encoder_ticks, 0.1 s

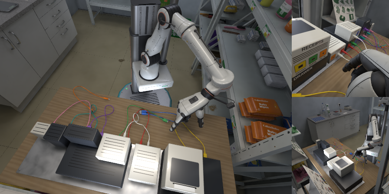R joints -22 12 98 -70 90 110, 633 49 105, 34 -3 -94, -8 -100 0, 100, tips 21 -16 175, 21 149 176, 9 62 106, -14 57 94, -30 55 84. Torso joints 343. Base. Camera 866 -269 810, -54 18 -82, 23 97 5
1801,2186,3168,1256,3075,3298,100,21,-16,175,21,149,176,9,62,106,-14,57,94,-30,55,84,343,0,0,2048

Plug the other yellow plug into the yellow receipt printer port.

1806,2180,3179,1262,3055,3295,98,21,-14,176,22,143,177,9,62,106,-15,57,93,-30,55,85,343,0,0,2048
